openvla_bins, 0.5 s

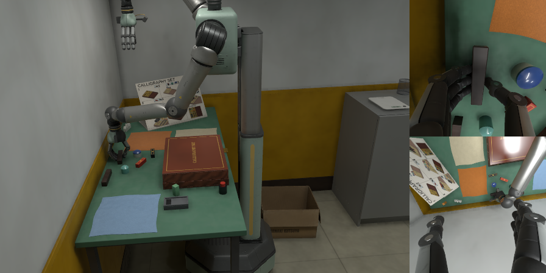R -368 -466 1727, 4 90 42, -1 42 -91, 126, tips 0 -75 145, 23 74 147, 0 74 147, -23 74 147. L -444 99 1795, 4 91 42, 99 -10 12, 21, tips 0 21 145, 23 -19 147, 0 -18 147, -23 -18 147. Base. Camera 858, -4 -90 -42

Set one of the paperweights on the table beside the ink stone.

128 128 128 128 128 128 255 128 128 128 128 128 128 128 128 128 128 128 128 128 128 128 128 128 128 8 128 118 123 128 134 126 128 134 126 128 134 126 128 128 128
